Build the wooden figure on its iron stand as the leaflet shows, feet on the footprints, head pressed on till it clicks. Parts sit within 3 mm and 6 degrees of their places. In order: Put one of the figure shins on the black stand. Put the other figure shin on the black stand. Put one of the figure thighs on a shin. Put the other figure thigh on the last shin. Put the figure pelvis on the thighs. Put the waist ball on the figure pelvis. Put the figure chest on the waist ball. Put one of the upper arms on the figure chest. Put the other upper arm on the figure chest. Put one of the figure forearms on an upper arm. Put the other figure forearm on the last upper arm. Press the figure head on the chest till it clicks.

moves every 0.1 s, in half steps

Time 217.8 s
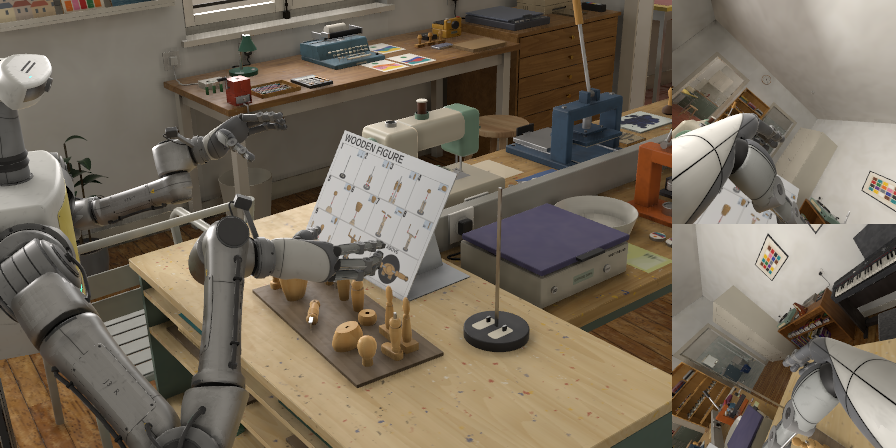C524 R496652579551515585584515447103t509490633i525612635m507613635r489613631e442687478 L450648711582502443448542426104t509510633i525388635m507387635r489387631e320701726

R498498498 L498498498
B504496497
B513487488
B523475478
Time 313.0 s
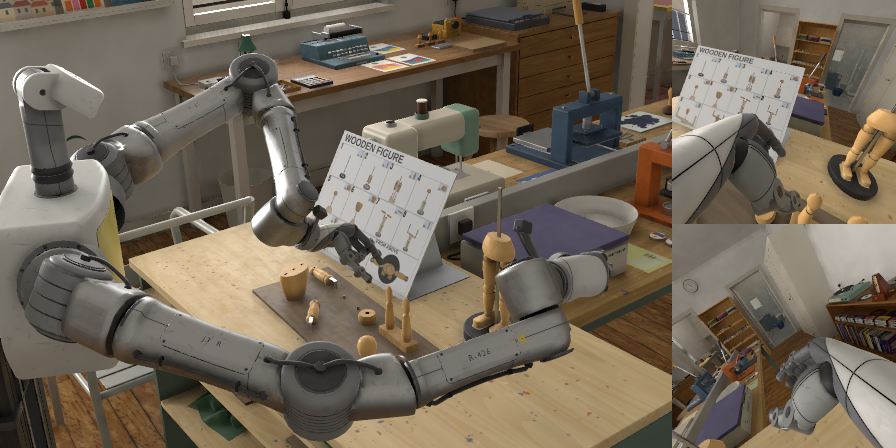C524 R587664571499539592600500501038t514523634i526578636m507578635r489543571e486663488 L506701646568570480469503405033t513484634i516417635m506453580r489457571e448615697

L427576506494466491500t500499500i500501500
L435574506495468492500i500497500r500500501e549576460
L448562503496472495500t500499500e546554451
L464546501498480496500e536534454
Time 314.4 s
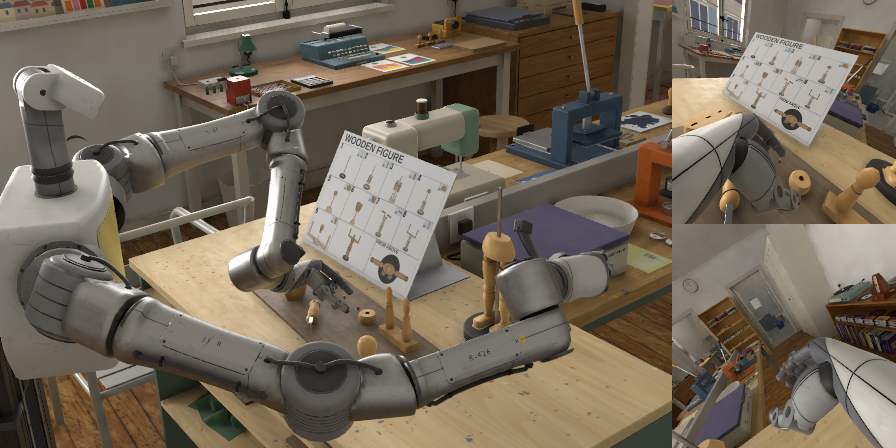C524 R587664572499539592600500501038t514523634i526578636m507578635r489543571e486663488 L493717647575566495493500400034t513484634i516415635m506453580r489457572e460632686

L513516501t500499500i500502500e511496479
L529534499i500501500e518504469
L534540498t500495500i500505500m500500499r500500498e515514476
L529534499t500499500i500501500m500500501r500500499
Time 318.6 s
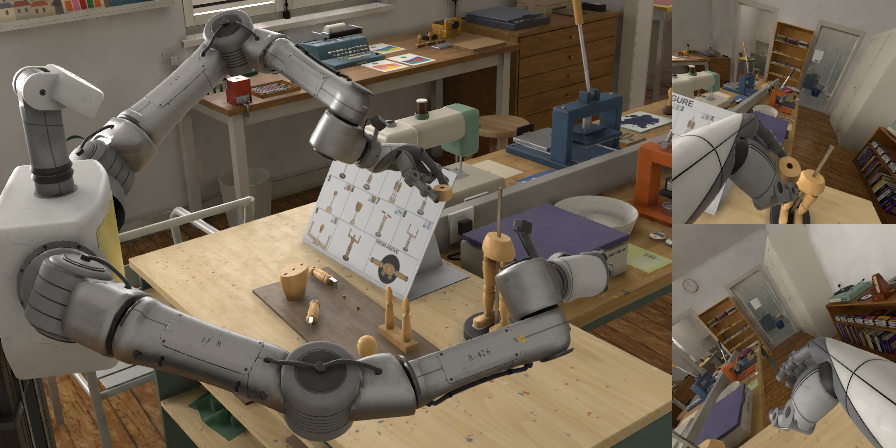C524 R587664572499539592600500501038t514523634i526578636m507578635r489543571e486663488 L543654639566566464452500412020t514475634i517425635m507451569r489453561e440591691

L597448486498532499500t500487497
L594462486498530499500t500487497
L585474485499526497500t500487497e541534476
L563496490499520497500t500487497e538536481
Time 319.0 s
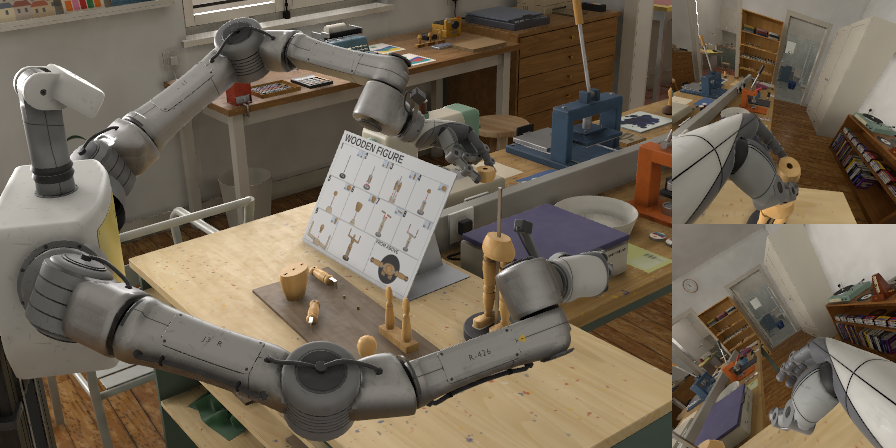C524 R587664572499539592600500501038t514523634i526578636m507578635r489543571e486663487 L563645635556567451434499425020t514475634i517425635m507451568r489453561e446595687

L537514495498512499500t500487497e529534488
L514518500498506499500t500487497
Lt500487497
L497502501t499491498i501509498r500500499
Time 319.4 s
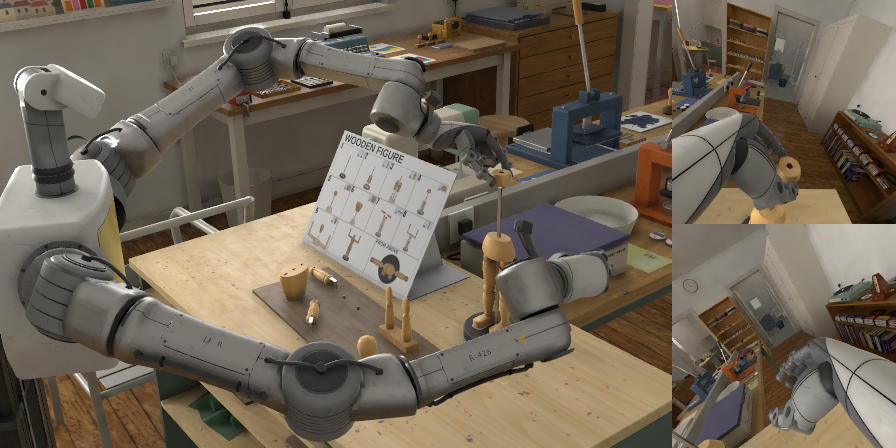C524 R587664572499539592600500501038t514523634i526578636m507578635r489543571e486663487 L568647634553566447430499429020t514475634i517425635m507451568r489453561e449599686

Lt499494499i501505499m500500501r500501500
Lt499494499m500500502r500501501
Lt499494499m500501502r500501502
Lt499494499i500506499m500501502r500500502
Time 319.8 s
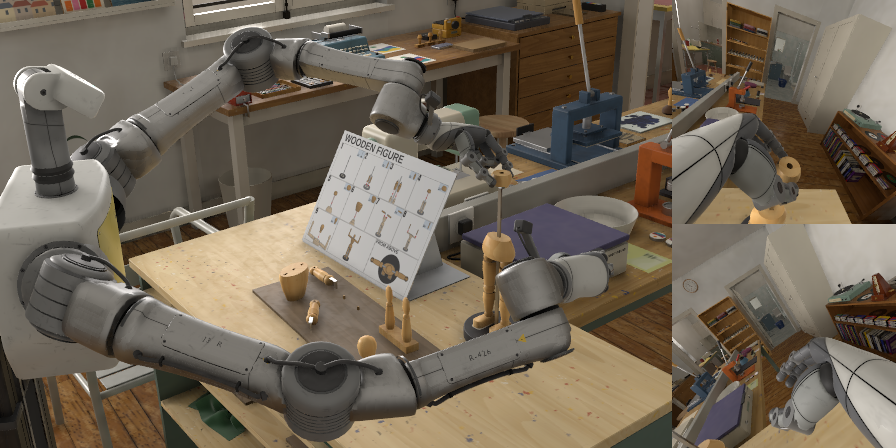C524 R587664572499539592600500501038t514523634i526578636m507578635r489543571e486663487 L568648634553566447430499429021t514475634i517424635m507452570r489455562e449599686

L496500500t499494499
Lt499494499m500500501r500500501
Lt499493499
Lt499493499
Lt499494499
L496500500498500499500t499494499
